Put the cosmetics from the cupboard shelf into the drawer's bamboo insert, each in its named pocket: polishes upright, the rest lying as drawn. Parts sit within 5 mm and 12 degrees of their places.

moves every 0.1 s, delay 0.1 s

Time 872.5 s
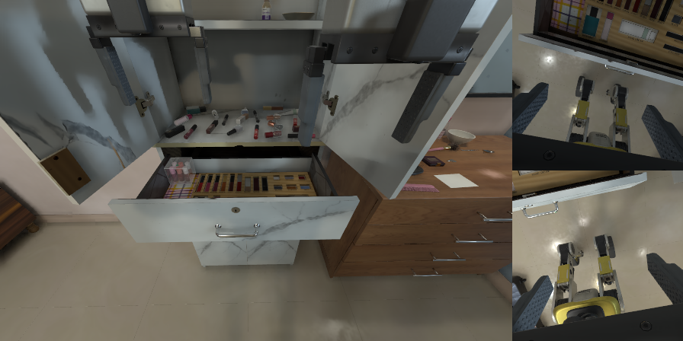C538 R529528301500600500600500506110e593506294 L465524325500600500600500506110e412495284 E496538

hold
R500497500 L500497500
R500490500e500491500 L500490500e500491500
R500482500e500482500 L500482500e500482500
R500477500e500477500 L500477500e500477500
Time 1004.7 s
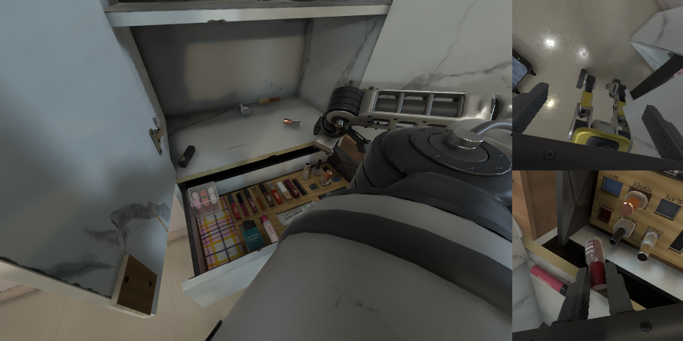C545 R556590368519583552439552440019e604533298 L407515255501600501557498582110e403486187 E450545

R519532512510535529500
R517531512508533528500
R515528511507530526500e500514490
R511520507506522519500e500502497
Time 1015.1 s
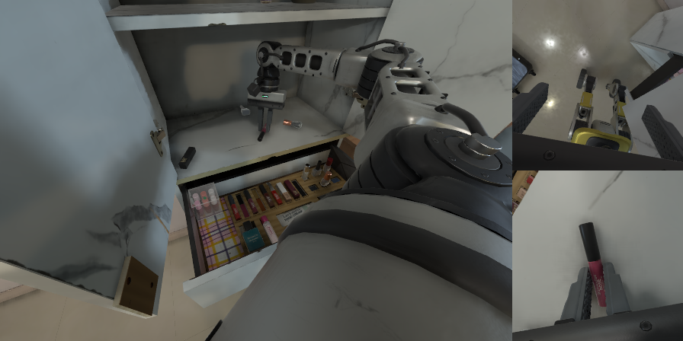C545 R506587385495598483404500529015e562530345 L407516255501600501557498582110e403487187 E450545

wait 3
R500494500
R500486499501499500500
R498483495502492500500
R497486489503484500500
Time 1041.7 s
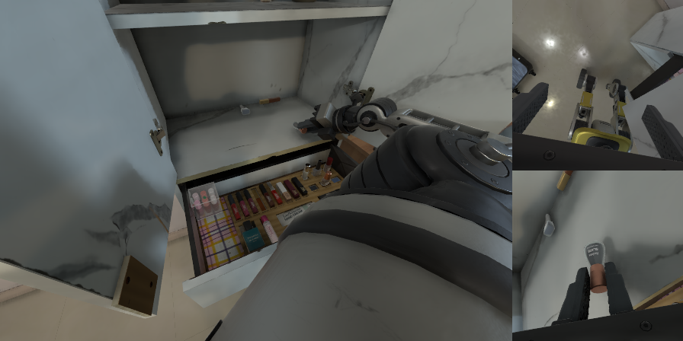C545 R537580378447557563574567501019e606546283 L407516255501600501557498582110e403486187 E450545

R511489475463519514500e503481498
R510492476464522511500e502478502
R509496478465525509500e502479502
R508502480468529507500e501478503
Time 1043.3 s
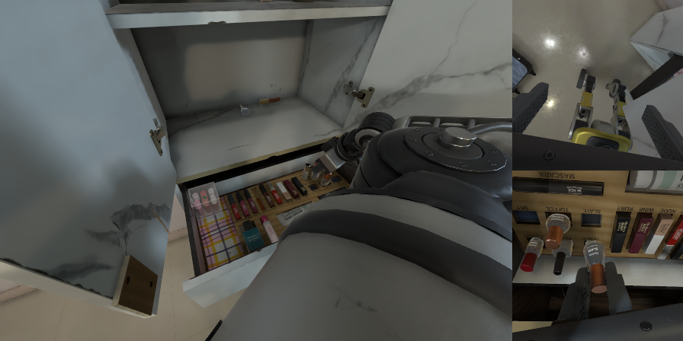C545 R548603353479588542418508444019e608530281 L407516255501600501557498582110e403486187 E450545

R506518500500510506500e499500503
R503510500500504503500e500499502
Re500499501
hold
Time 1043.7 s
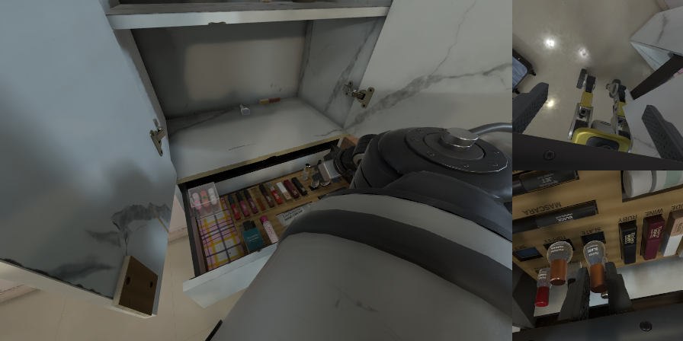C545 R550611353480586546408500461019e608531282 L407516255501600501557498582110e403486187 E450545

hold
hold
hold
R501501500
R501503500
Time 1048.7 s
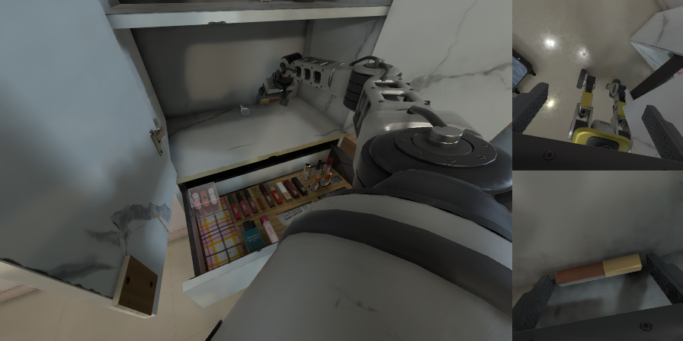C545 R514586444477577560407500464108e558537346 L407516255501600501557498582110e403486187 E450545

hold
R500500500500500500500
hold
hold
hold
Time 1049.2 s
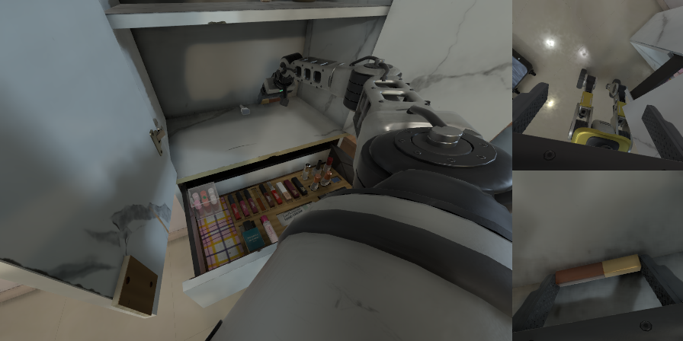C545 R514586444476577560407500463094e558537346 L407516255501600501557498582110e403486187 E450545

R501499500500500500506
hold
R500500500
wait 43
R500493500
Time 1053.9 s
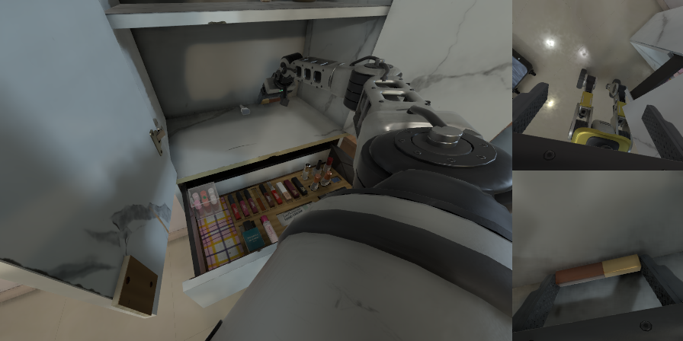C545 R515586444476577560407500463094e558537346 L407516255501600501557498582110e403486187 E450545

R501485499
R503481491499500498500
R505482481498499495500
R509489465498495492500
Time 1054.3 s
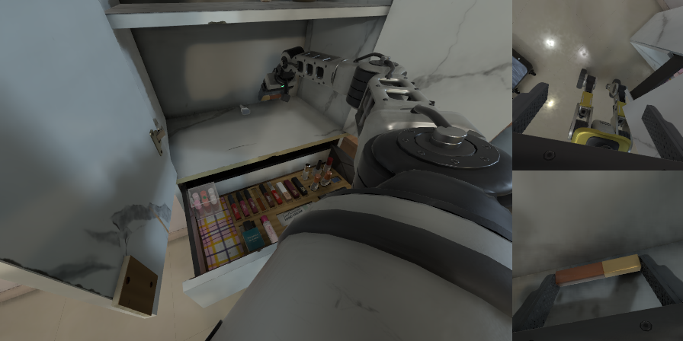C545 R515580443477577559407501463094e560535345 L407516255501600501557498582110e403486187 E450545

R512497450499492491500
R512506444500490497500
R509512445500489504500
R506514458499491508500
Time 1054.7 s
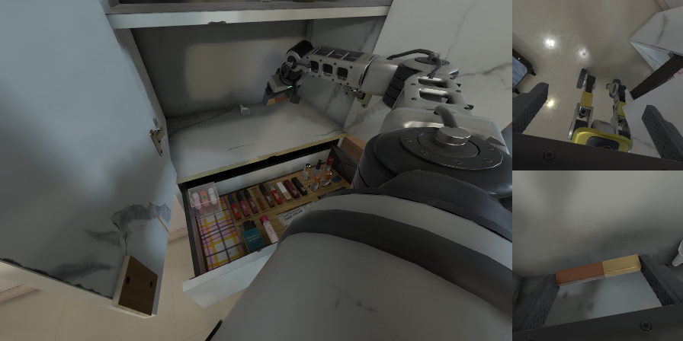C545 R520578424479579557412509454094e577533337 L407516255501600501557498582110e403486187 E450545

R502511473499494509500
R500507486500497506500
hold
hold
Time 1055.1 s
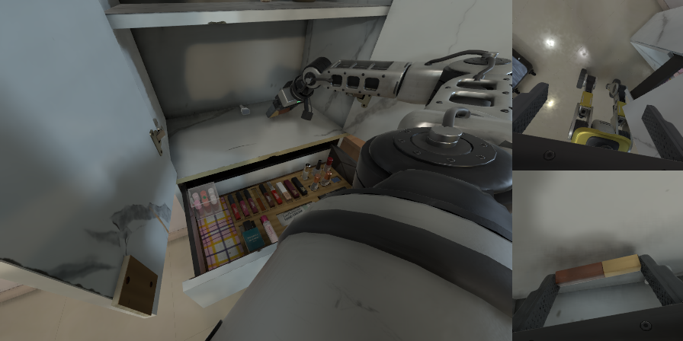C545 R521583411465576554416500446094e587530327 L407516255501600501557498582110e403486187 E450545

hold
R500503501
R500506501
R500507500
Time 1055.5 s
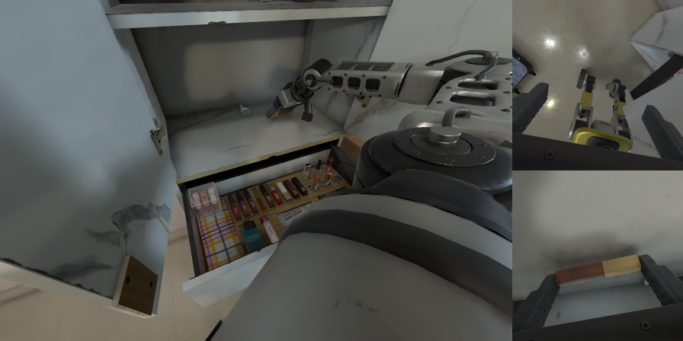C545 R521584411465576554416500446094e587530327 L407516255501600501557498582110e403486187 E450545

R500505500499500500515
hold
R500501500500500500500
hold
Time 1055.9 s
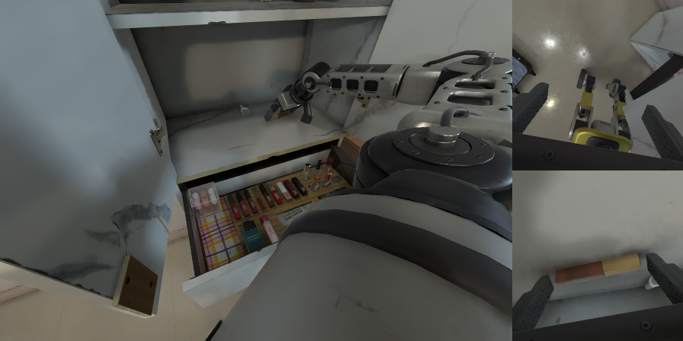C545 R521585411465577554416500446109e587530328 L407516255501600501557498582110e403486187 E450545

hold
hold
R500494500
R500489500499501501500
R502490499494507503500
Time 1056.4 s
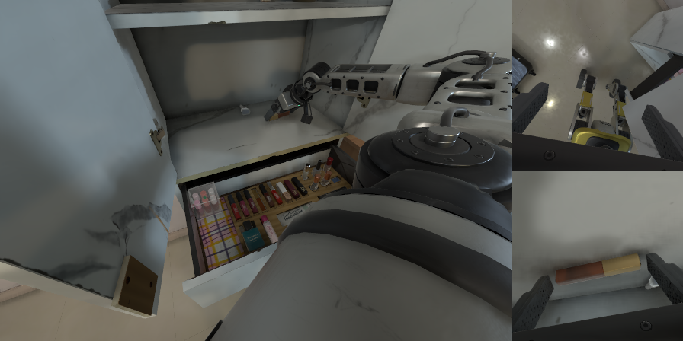C545 R521585411465577554416500446109e587530327 L407516255501600501557498582110e403486187 E450545

R504494499487514505460
R504496499480522508460
R503497499476528509460
R502498500474531509460
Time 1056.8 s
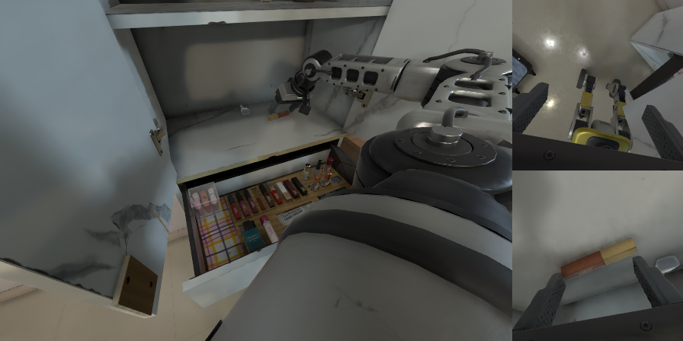C545 R523581411469583546408485465069e585531329 L407516255501600501557498582110e403486187 E450545

R500500502473532509500
R499500503473532507500
R498500504474533505500
R499501503475534501500
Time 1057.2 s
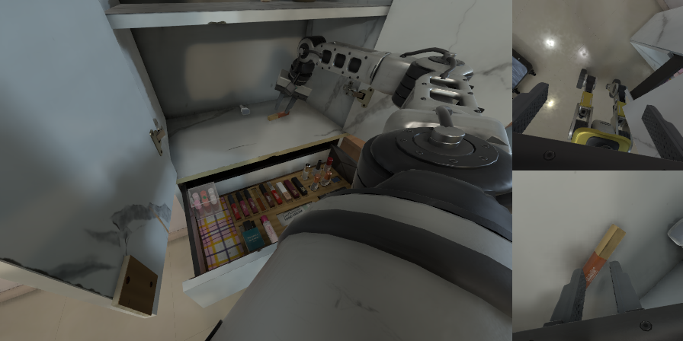C545 R523581411475594524407470520029e576532337 L407516255501600501557498582110e403486187 E450545

R499502502476533499500e463498519 Le500500500
R499503501479531497500
R500502501483527495500
R501503500487520495500
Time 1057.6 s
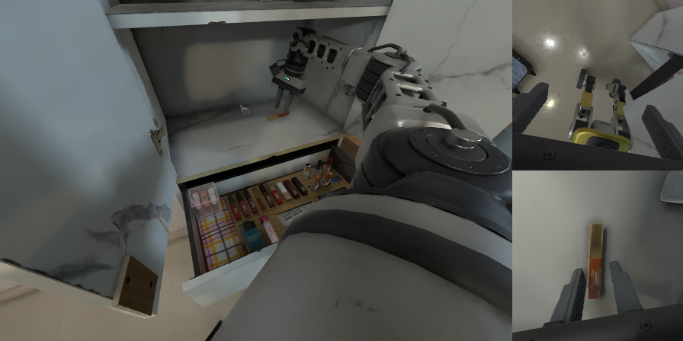C545 R522581412480598500430486570029e560532345 L407516255501600501557498582110e403486187 E450545

R501502500492513496500
R501501500497506497500
R501500500499502499500
hold
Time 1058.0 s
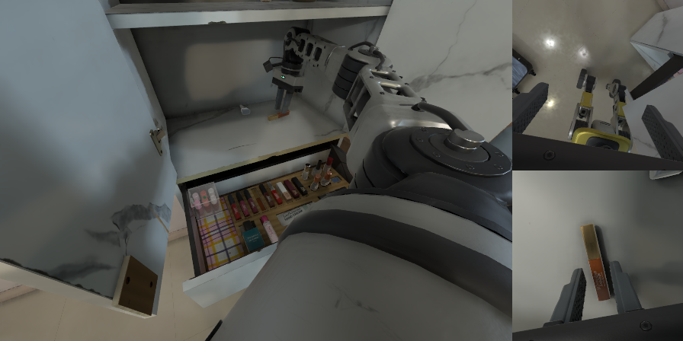C545 R522582412485598491446500584029e551532348 L407516255501600501557498582110e403486187 E450545

R500500500
hold
R500501500
R500504500500499500500
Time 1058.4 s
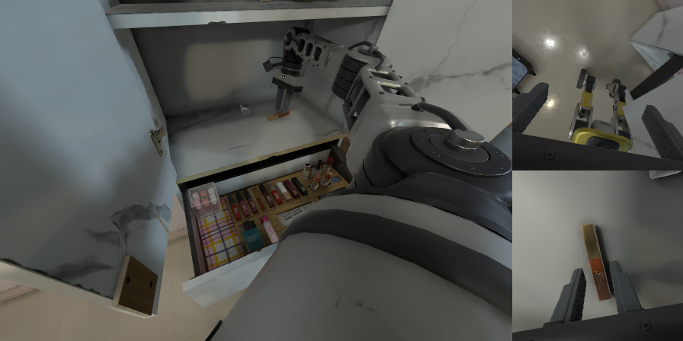C545 R523582412485598490446500584029e551532348 L407516255501600501557498582110e403486187 E450545

R500508500
R500509500
R500507500
R500504500
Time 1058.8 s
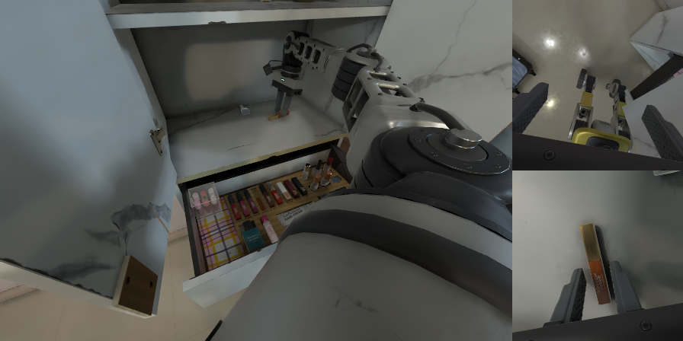C545 R523585412485598490446500584029e551533348 L407516255501600501557498582110e403486187 E450545

hold
hold
R500500500501500500484
hold
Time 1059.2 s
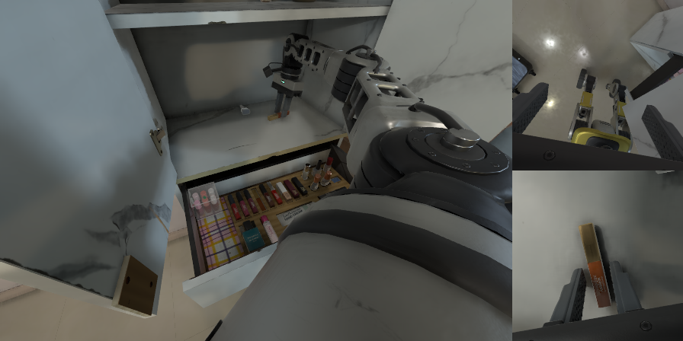C545 R523586412485598490446500584029e551533348 L407516255501600501557498582110e403486187 E450545

R500500500500500500500
R500500500
hold
hold
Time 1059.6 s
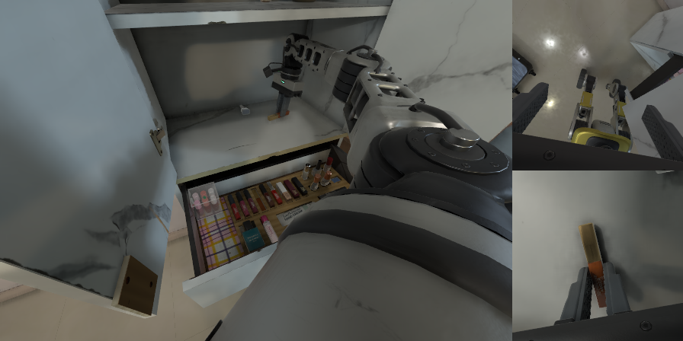C545 R523586412485598491446500584015e552533348 L407516255501600501557498582110e403486187 E450545

R500492500
R500486499500499500500
R499484495502492500500
R500487489504484499500
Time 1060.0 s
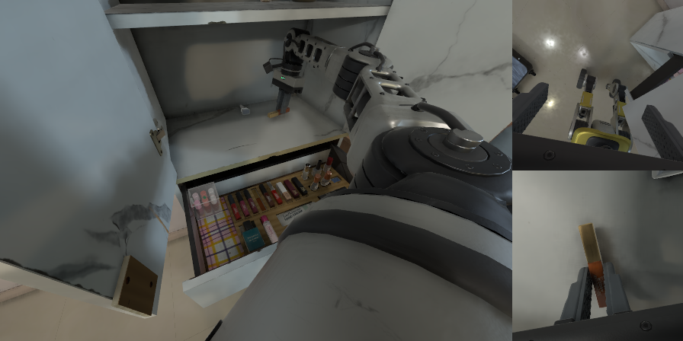C545 R522582412485598491444499583015e552532348 L407516255501600501557498582110e403486187 E450545

R499491481506473498500
R498496474508463497500
R498499470508457497500
R498501468506456497500
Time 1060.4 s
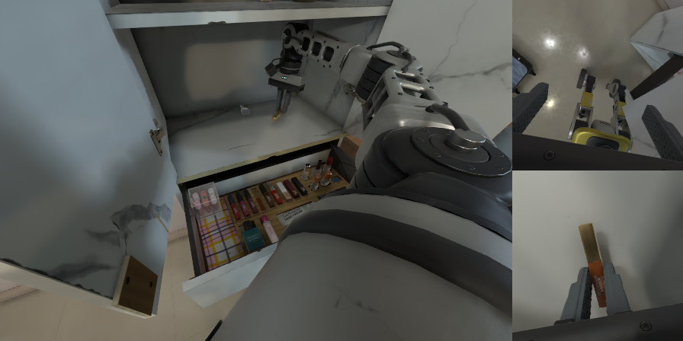C545 R522579403492600496413495550015e562532344 L407516255501600501557498582110e403486187 E450545

R497501466505455497500
R497501465505455497500
R498500464504455498500
R498499464503455499500
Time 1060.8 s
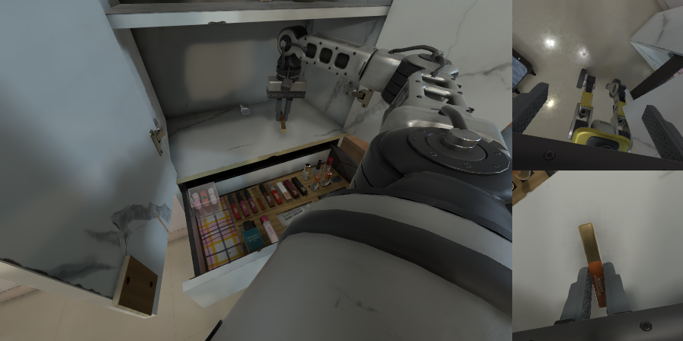C545 R521579388498600502401498485015e573532339 L407516255501600501557498582110e403486187 E450545

R497500464502455499500
R496501464502455500500
R496502464502455501500
R497503465503455501500e516501486
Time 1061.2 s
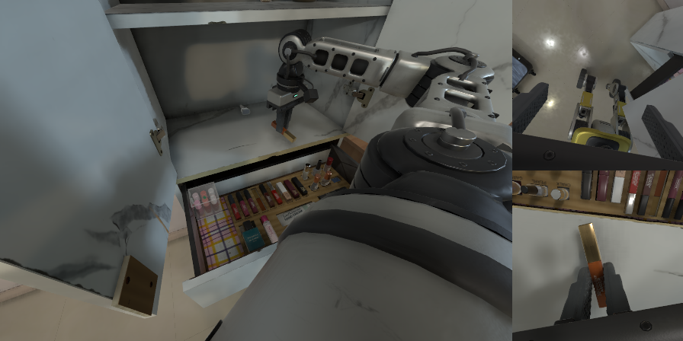C545 R520579373496600504432501426015e582531333 L407516255501600501557498582110e403486187 E450545

R497505467503455501500e515502487
R496508468504455502500e515501486
R494511470504455502500e514499486
R494515472505455502500e510500489
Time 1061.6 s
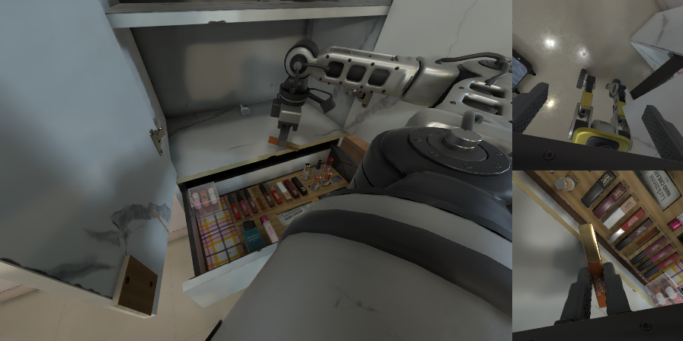C545 R518582358491599506493505400015e588532326 L407515256501600501557498582110e403486187 E450545

R493519474506455501500e508501491
R492522477507455500500
R491526480508456499500
R490528482509456499500
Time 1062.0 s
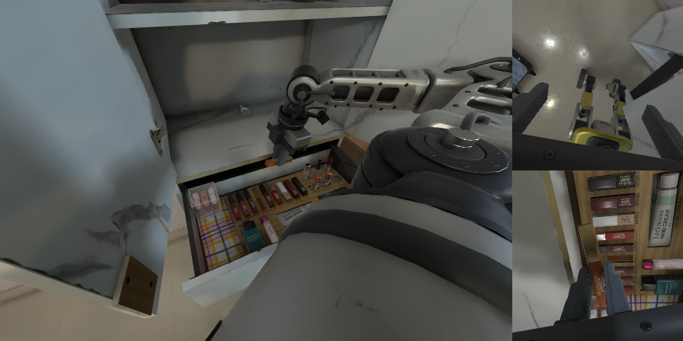C545 R515591348486599508556515419015e592531322 L407516255501600501557498582110e403486187 E450545

R488531485509456497500
R487533487509456495500
R485534490509456493500
R485534493509457491500
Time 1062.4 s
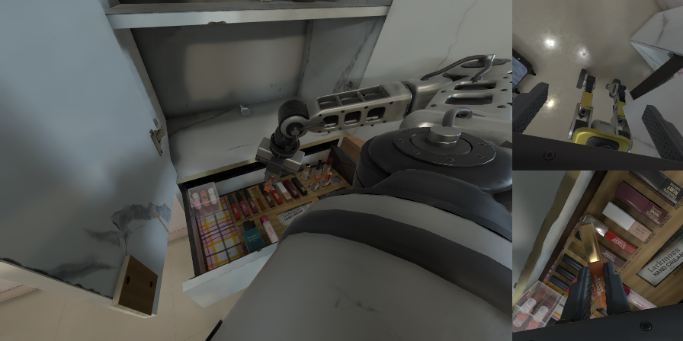C545 R510603342485598511592518465015e588531326 L407516255501600501557498582110e403486187 E450545

R486532495508461490500
R487528496506466491500
R491520498504475493500
R495513499503483495500
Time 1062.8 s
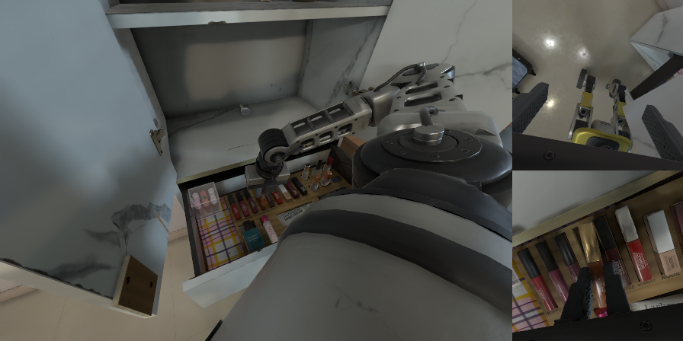C545 R504618339491599515596504529015e576535337 L407516255501600501557498582110e403486187 E450545

R497506500502492497500
hold
R500499500500500500500
hold
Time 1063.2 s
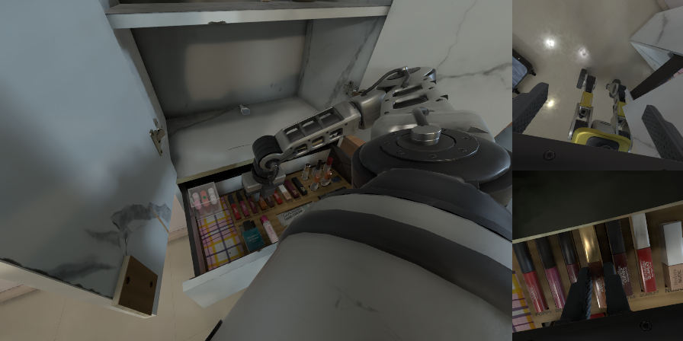C545 R503620339493598516592500539015e572538339 L407516255501600501557498582110e403486187 E450545

hold
R500504499
R500507499
R500508500
